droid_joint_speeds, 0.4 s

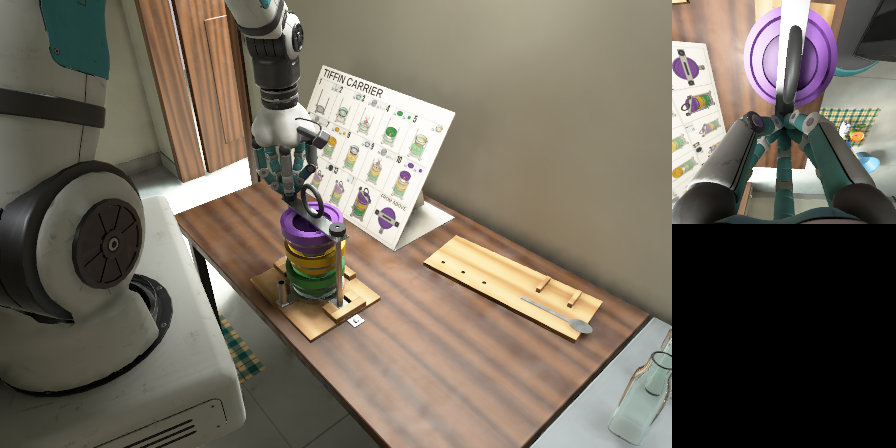R joints -46 21 118 0 41 -96, 375 332 958, 0 0 -100, -79 61 0, 7, tips 0 -12 147, 11 -4 147, 7 9 147, -6 10 147, -11 -3 147. Torso joints 708. Base. Camera 133 -368 1384, 35 74 -57, 89 -45 -3

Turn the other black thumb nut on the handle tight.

[0.00, 0.00, 0.00, 0.00, 0.00, 1.90, 0.98, 0.000, 0.000, 0.000, 0.000, 0.000, 0.000, 0.000, 0.000, 0.000, 0.000, 0.000, 0.000, 0.000, 0.000, 0.000, 0.000, 0.000, 0.000, 0.000]
